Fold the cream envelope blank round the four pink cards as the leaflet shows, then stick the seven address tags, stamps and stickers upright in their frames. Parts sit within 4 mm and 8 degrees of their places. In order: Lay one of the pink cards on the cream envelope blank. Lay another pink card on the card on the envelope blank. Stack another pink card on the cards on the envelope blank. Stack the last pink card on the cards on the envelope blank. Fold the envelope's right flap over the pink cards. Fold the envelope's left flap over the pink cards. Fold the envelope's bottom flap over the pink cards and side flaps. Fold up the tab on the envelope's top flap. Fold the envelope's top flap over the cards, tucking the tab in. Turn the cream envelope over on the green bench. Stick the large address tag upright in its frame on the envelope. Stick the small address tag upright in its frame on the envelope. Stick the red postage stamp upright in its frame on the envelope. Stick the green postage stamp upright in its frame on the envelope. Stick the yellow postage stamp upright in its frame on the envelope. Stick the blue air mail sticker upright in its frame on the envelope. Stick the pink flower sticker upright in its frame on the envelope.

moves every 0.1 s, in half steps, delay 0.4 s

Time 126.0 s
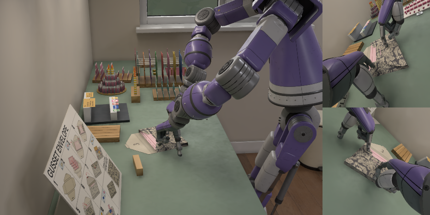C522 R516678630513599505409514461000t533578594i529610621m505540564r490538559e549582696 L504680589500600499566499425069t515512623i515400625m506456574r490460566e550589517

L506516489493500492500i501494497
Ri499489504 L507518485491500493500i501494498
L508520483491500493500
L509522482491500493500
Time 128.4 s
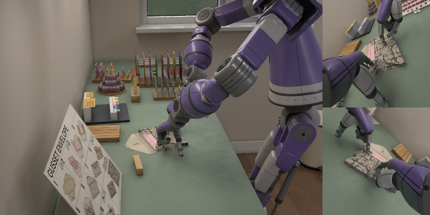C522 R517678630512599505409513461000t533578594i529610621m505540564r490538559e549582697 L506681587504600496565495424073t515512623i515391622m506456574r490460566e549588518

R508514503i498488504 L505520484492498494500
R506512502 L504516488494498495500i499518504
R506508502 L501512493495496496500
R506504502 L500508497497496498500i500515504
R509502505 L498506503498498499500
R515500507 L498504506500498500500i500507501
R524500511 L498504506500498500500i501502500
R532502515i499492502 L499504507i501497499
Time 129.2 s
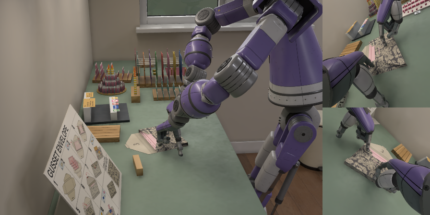C522 R517678630513599505409514461000t533578594i529609622m505540564r490538559e549582696 L505680588503600497565496424070t515512623i514398624m506456574r490460566e549588518

R532506515i500497501 L498506509498500499500i501493498
R529510512i500499500 L497506510i501490497
R523516510i501500500 L497506510i501487496e490502510
R517518508i500496501 L499508507i501485495e491500508
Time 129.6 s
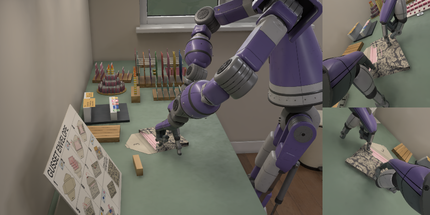C522 R519677631514599506409516461000t533578594i528603624m505540564r490538559e549581698 L504680590501600499566499425066t515512623i514406627m506456574r490460566e550589518

Ri501496501 L502510501497500498500i501485494
R510516503 L504512495495500496500i502487494
Ri501495502 L505516491494500495500i502488494
L504518488493500492500i501489495
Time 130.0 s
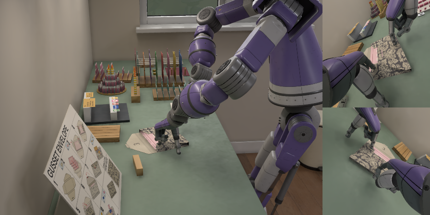C522 R523677633514599506409515461000t533578594i528608622m505540564r490538559e551582701 L503680591501600499566498425068t515512623i515403626m506456574r490460566e549590519

R506514502 L505520487492500491500
L504520485491500493500
Ri501494502 L505522484491500493500
L506522482491500493500i500498498
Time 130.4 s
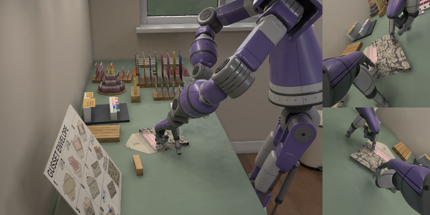C522 R524677633513599506409514461000t533578594i528610621m505540564r490538559e552583702 L504681591502600497566497425072t515512623i515394623m506456574r490460566e548589520

L505520481491498493500i500501500
Ri502493502 L505520481i499504501
L505518481491498493500i498507502
L506518479i497509503
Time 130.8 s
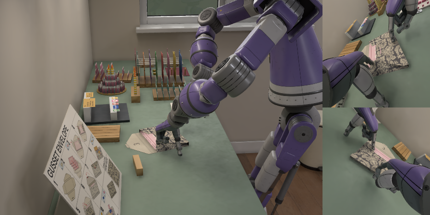C522 R524677634513599505409514461000t533578594i528611621m505540564r490538559e552583702 L505681589504600496566495425076t515512623i516386620m506456574r490460566e548588519

L506518479i497512504
Ri501493502 Li496514505
Li496517506
Li496519507
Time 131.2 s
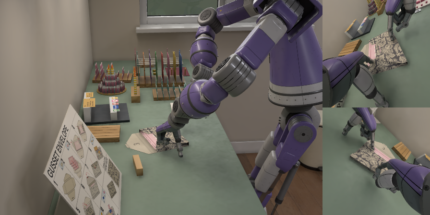C522 R524677634513599505409514461000t533578594i529611621m505540564r490538559e552583702 L505682587504600496565494424078t515512623i518382618m506456574r490460566e548588518

Ri500492502 Li495521507
Li495522507
Ri500492503 Li496523507
Ri500491503 Li496523507
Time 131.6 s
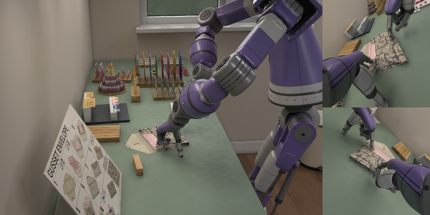C522 R524677634513599505409514461000t533578594i529611621m505540564r490538559e552583702 L506681587504600496565494424078t515512623i518382618m506456574r490460566e548587518

Li497523506
L507522478489496491500i497523506
Ri499491504
Ri498490504 Li498522505
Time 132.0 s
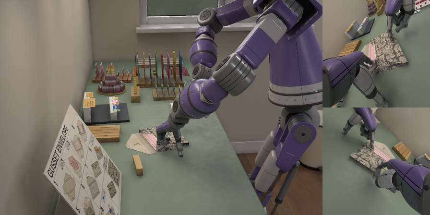C522 R524678634513599505409514461000t533578594i530611620m505540564r490538559e552583702 L505681587504600496565495424076t515512623i516386620m506456574r490460566e548587518

Li499521505
hold
hold
L509528479i499518504
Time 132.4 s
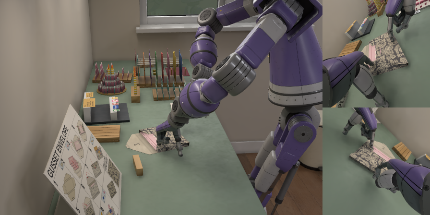C522 R524677633513599505409514461000t533578594i530611621m505540564r490538559e552583702 L505681587504600496565495424073t515512623i514391622m506456574r490460566e548587518

Li500517504
Ri498490503
Li500516504
hold
hold
Ri498490503 Li500515504
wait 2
